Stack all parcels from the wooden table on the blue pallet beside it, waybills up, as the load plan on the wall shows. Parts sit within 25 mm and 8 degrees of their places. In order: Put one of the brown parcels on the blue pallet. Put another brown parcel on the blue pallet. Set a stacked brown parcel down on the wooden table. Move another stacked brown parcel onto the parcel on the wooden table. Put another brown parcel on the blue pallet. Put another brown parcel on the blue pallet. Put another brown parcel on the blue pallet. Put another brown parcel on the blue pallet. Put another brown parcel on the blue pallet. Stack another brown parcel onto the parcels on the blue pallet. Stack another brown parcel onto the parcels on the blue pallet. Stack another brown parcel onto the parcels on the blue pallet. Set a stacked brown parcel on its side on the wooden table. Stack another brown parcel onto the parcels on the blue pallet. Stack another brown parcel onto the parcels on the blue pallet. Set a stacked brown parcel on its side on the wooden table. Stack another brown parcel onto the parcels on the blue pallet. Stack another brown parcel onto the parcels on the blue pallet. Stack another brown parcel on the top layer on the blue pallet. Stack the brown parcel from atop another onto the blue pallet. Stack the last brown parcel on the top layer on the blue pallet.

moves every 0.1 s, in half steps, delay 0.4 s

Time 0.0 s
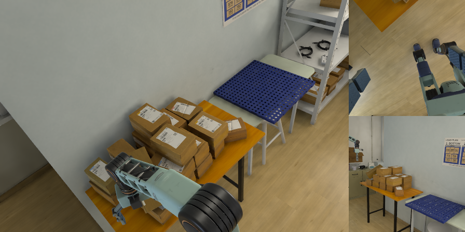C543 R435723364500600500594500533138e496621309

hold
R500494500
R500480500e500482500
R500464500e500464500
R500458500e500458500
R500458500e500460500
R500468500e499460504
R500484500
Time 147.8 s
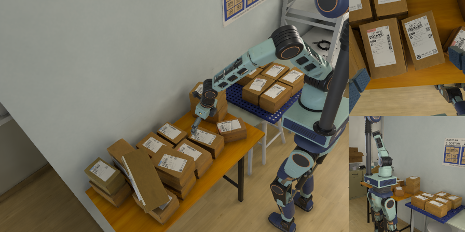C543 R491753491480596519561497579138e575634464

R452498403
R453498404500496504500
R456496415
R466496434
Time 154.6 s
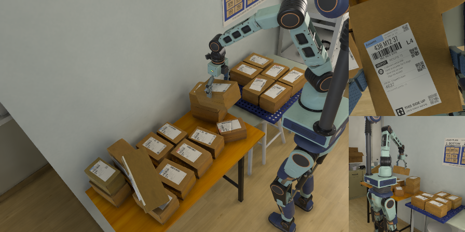C543 R519734539495600504568500574135e586619495

R535506603507504504500
R533506600507502504500
R534506602506502506500
R535504601506502506500
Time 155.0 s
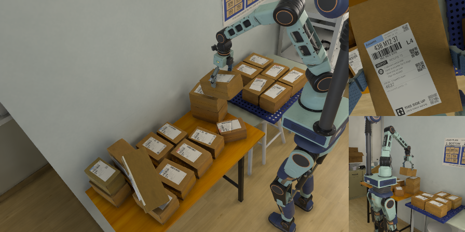C543 R527736562491599508568500573135e586620502

R536504602506504506500
R535506601508504507500
R536506599509502505500
R536510601507502504500e494526559
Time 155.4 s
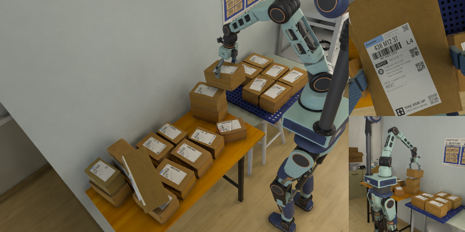C543 R535738587487598513570500571135e584623516

R534518598506502506500e495532562
R532534592506502506500
R530548584507504504500
R525566572507502504500
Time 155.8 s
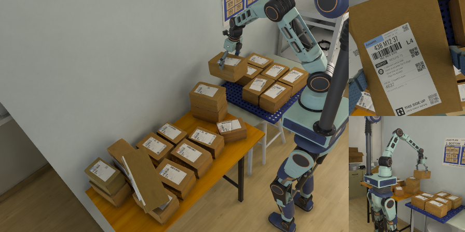C543 R542740606483597517571500570135e584627525

R518580554504502505500
R513590537503502502500
R507588520
R501568505502500501500
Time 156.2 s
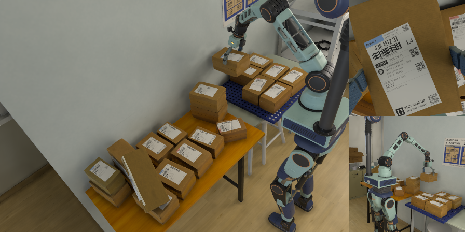C543 R550748627481596520572500569135e583635540

R500546500
R499520497
hold
hold
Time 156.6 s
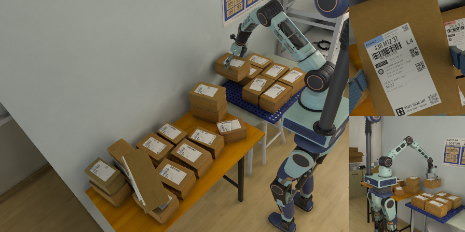C543 R553767637479595522573500569135e583646553

hold
R500514500
R500532500
R501548498e493526517
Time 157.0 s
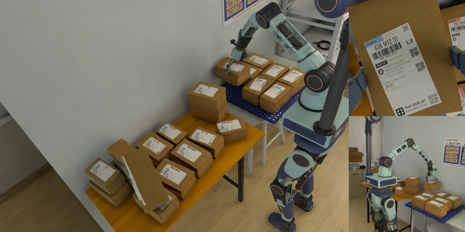C543 R553774637479595523573500569135e583650556

R501554498
R502560497
R505564496
R505562496
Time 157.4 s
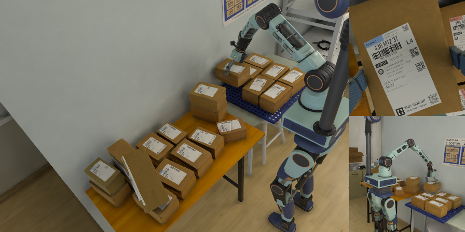C543 R553777637479595522573500569135e582652557

R505558496
R502546497
R501530498
R501522498
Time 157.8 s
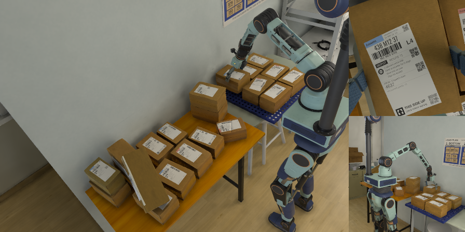C543 R553791636479595522573500569135e582660562

R501518498
hold
R501504498
hold
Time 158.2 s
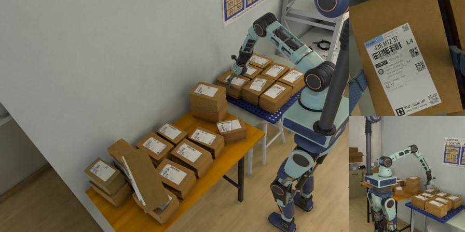C543 R554802636479595522573500569135e583667567

hold
R500498500500500500500
hold
hold
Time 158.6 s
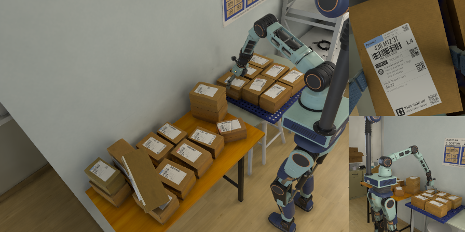C543 R554804636478595522573501569135e583668568

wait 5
R500500500500500500510
hold
hold
R501498498502500497500
R501494498507500492500
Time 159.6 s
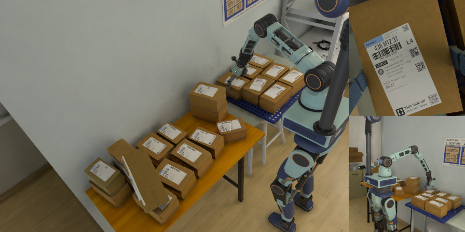C543 R554804636478595522573501569135e584668568

R500490500507500492500
R500488500507500492500
R499486502507500492500
R498484499507500492500
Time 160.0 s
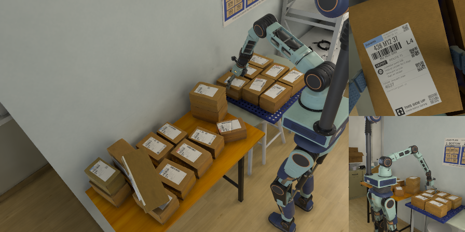C543 R554804636480595523573499569138e583668567

R502484501508500493500
R504486505507500495500
R510490510
R514496512
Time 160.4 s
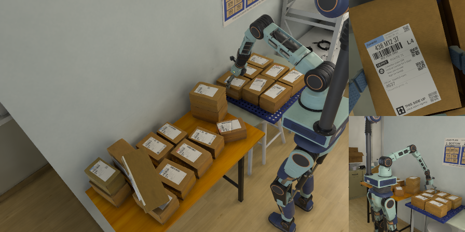C543 R554802635485595528572491569138e578666563

R511498509
hold
hold
R501502498
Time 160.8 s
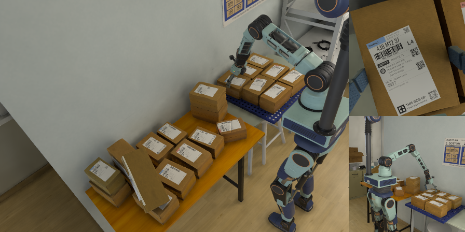C543 R555800637488594532572486568138e576665561

hold
hold
R498490499
R497476498
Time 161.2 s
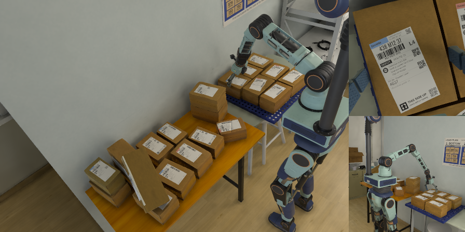C543 R556799638488594532572486568138e576665561

R498452496
R499428497
R498410499
R501400498
R495398485498500499500e493442443
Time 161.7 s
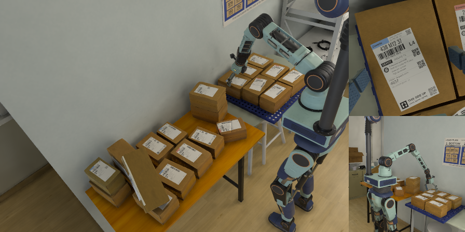C543 R556797638488594532572486568138e576663560

R489406464
R478430437497498498500
R473454415495496497500
R469474401494496499500
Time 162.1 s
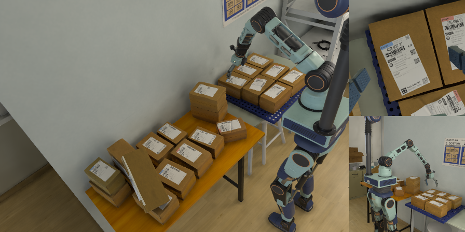C543 R555778637487594532572486568138e577651552

R466488398496496500500
R467498396496496500500
R466504395494496499500
R465504397494496499500
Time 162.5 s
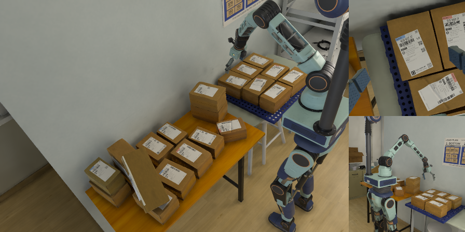C543 R552762625488595530571487570138e576639538

R466504398494496499500e488486436
R468504399494496499500e490488437
R466504398494496499500
R467506396494496499500
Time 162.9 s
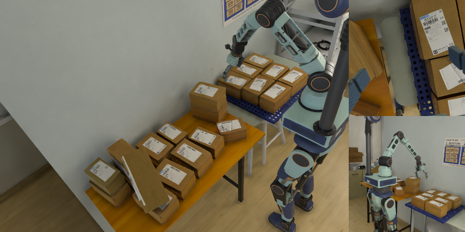C543 R544760602487595527569489572138e575632524

R467504396496496500500
R466504398496496500500
R468504399494496499500
R466504398494496499500
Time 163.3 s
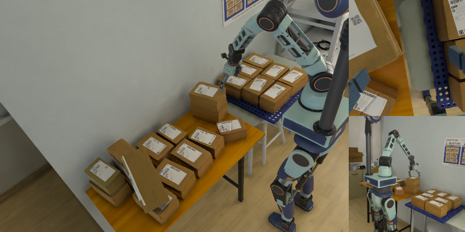C543 R537761579487596523567491574138e574629511

R466504398496496500500
R469504397496496500500
R468504399494496499500e503504442
R466504398493496500500e503508442
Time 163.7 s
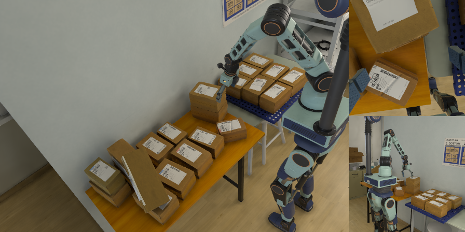C543 R530762556487597520565494576138e574627497

R466506398495496501500e505508447
R468510399496496500500
R468516399496496500500
R470528407496496500500
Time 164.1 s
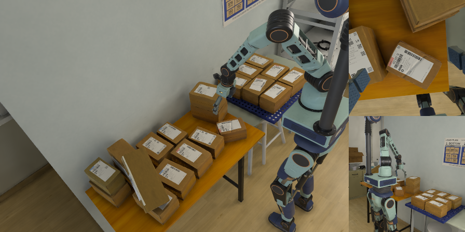C543 R522763534486598516562496578138e574628484

R472542420496496500500
R482550443
R491544472497498501500
R498530492
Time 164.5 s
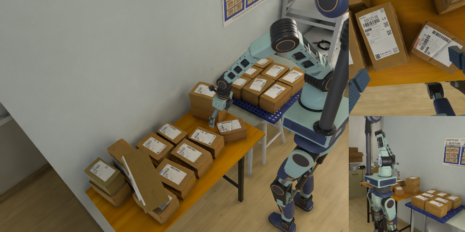C543 R515765511486598513560498580138e575630472

hold
R500502500
hold
R500500500500500500481
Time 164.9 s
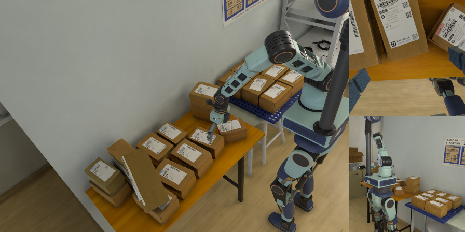C543 R511775498487598511559499581138e570637466

R492506507
R478516518
R462528531
R446540543e449548524
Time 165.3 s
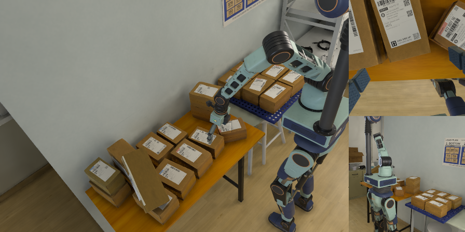C543 R511776498486598510558500581138e569638467

R445548544e447554527
R457550535e455548527
R474550522e465542521
R491550508
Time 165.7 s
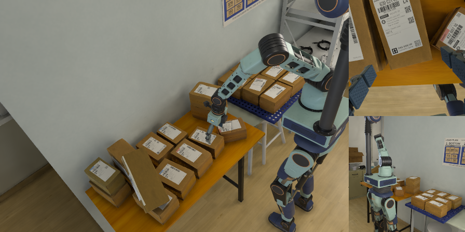C543 R506780502486598511559499581119e564641469

R497544501
R499536497
R499524497
R498510499
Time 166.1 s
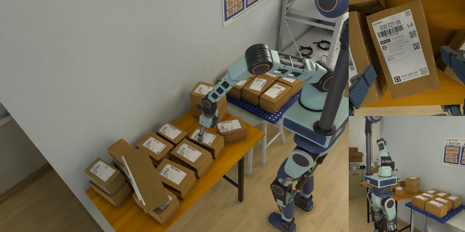C543 R497791510487599510558499581119e553653475

hold
R500500500500502500483
hold
hold
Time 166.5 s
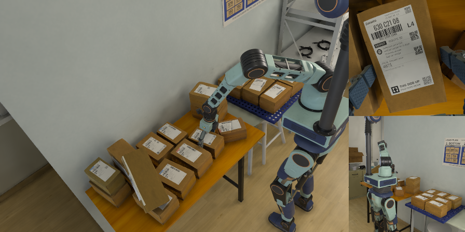C543 R497799510486599510558500581119e550658476

hold
hold
hold
R500484500500500500493
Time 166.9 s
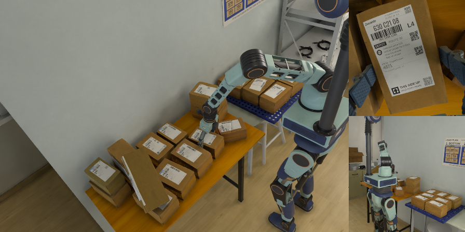C543 R497799509486598510559500581109e550658477

R500462500500500500504
R500432500
R500412500
R500396500
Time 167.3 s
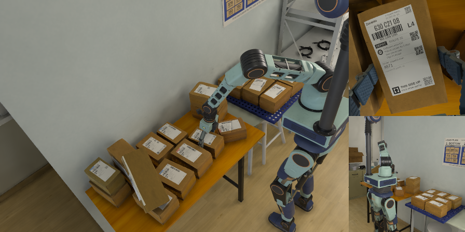C543 R496799509486598510559500581106e550658476

R500392500e549444479
R501390503e549446482
R503392506500502500500e550450489
R507392520500506500500
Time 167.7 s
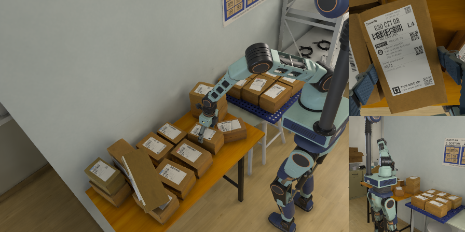C543 R497786509486598510559500581105e556650475

R515400534500510500500
R524416555500518500500
R532432573500524500500
R536450590502528501500
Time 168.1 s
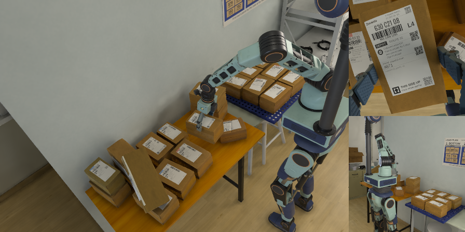C543 R497762510486599510560500580105e567637471

R540468595502532501500
R541482597501534498500e492500523
R542492600501534498500e483508522
R543496603500536500500e481510529
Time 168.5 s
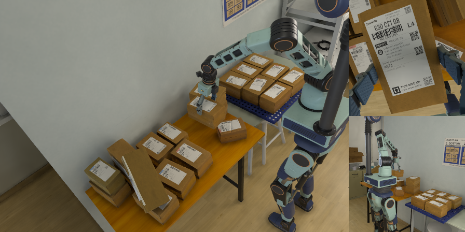C543 R502744521487599511569500572105e575629475

R544494601502536501500
R544494601503536499500
R542496596502536501500
R544496601502538501500
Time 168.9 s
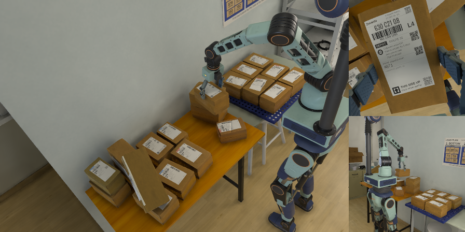C543 R512739545492599514587500550105e573629483

R545496599502538501500
R543494598502538501500e469528547
R541494597502536501500
R543496598503536499500
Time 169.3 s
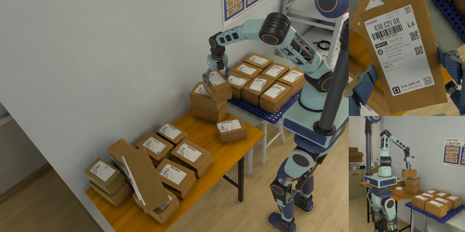C543 R521739565495599517596500527105e570631489

R545496602503538499500
R544494601502536501500
R543494598502536501500
R544494597502536501500e489542576
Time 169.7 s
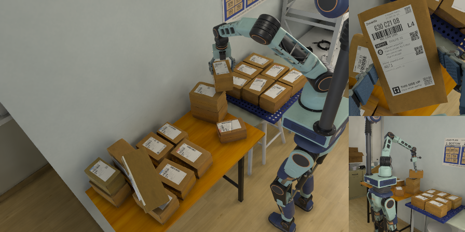C543 R530738587500599517600500498105e564636501

R545496599502534501500e493548581
R544500601502534501500
R544504601503534499500
R540518595503532499500
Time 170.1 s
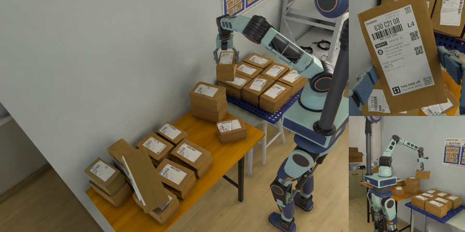C543 R540737609505599516595500469105e560644517

R539536589502530501500
R532560576503524502500
R527578562503520502500
R516590541502512501500
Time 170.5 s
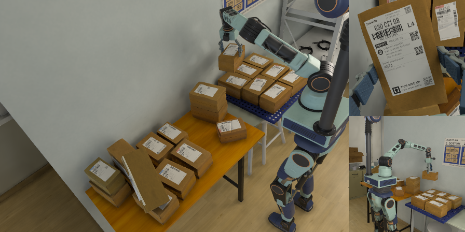C543 R549738631510599514584499445105e560655536

R508590523502506501500
R503572511e494546515
R499546502e492532507
R499520497e494512503
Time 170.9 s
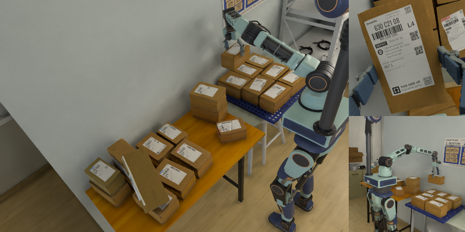C543 R557750648513598512571500430105e566670554

Re497500501
hold
R500498500
R497500501
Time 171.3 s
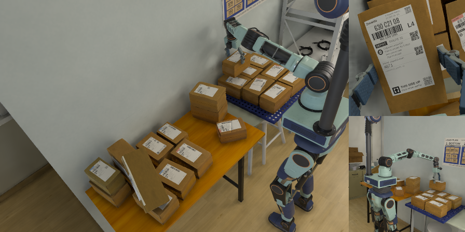C543 R558767651512598512569500428105e566680558

R495514504
R492528507498502499500
R492532507
R494528506
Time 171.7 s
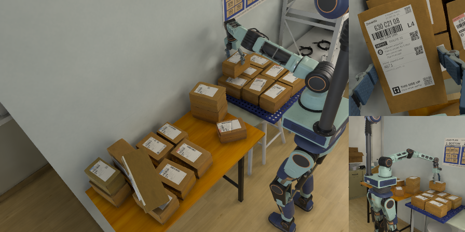C543 R558768651512598513569501428105e566680558

R496522502501498503500
R500520500
R500510500
R500502500
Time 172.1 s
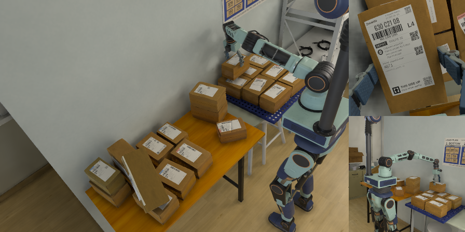C543 R557773652513598511568499427105e567685561

hold
hold
R500498500
hold
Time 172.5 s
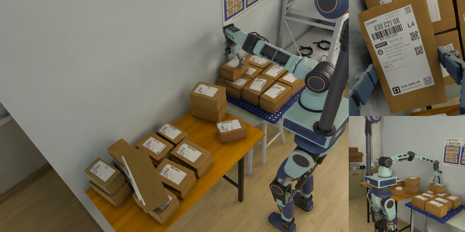C543 R556777653512599511569500428105e568688562

hold
hold
R500500500500500500510
R500500500500500500506
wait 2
R500500500502500501500
R500498500505500503500
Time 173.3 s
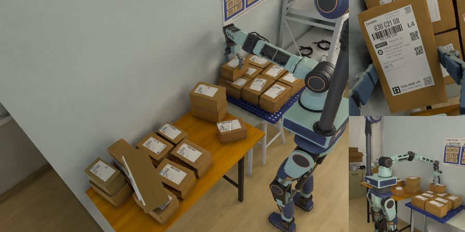C543 R556777653512599511569500428106e568688562

R501496498506500506500
R501492498508500507500
R501490498508500507500
R501490498508500507500
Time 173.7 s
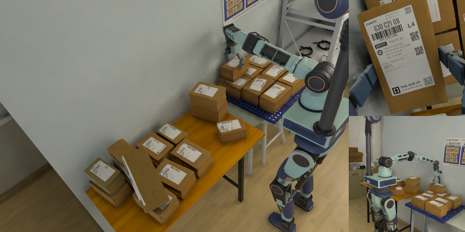C543 R557777653512599512569500428111e568687561

R501490498508500507500
R501492498508500507500
R501492498508500507500
R501490498508500507500
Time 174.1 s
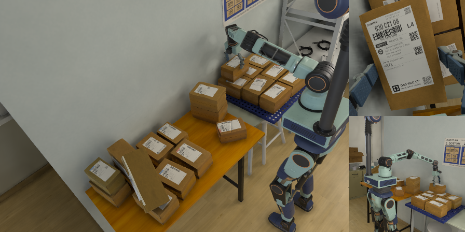C543 R557775653507598517569508428112e565682557

R501490498508500507500
R502490501508502507500
R498492503506502506500
R490496510
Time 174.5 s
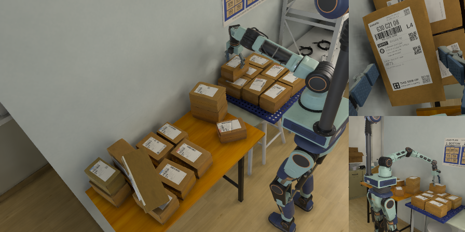C543 R557774652502597523568516429112e563675554

R486500513502500501500
R491500511
hold
hold
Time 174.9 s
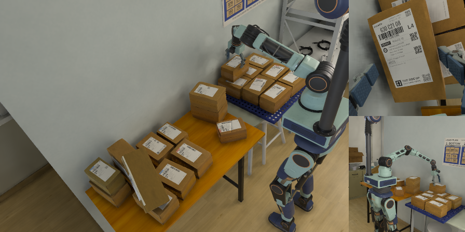C543 R557771653497596529567523429112e563671551

hold
R501486498
R502468492500498500500
R501452475498492499500
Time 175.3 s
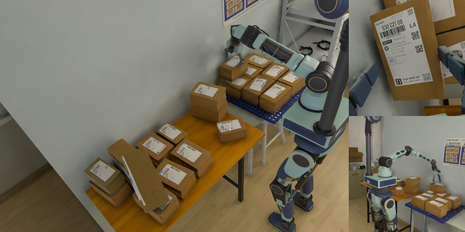C543 R555771654497596529566524429112e564672552

R495450456497486498526
R488456429496478495500e490444448
R485466409494470494500e490440437
R483470401492466493500
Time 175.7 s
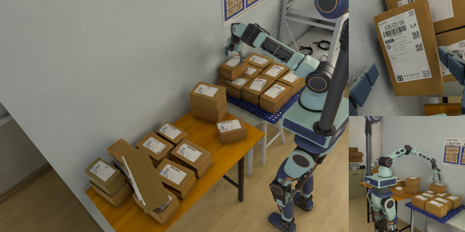C543 R555767653496596529567524430112e564669551

R485470397491464492500
R484472394492464491500
R484472399493466492500
R482472398491464492500
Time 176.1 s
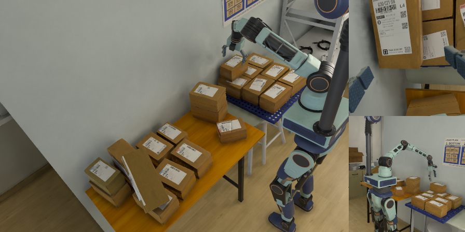C543 R553757637494596526580520444134e563657540

R484472399491464492500
R484472399491464492500e521458439
R484470399491464492500e522464441
R484470399491464492500
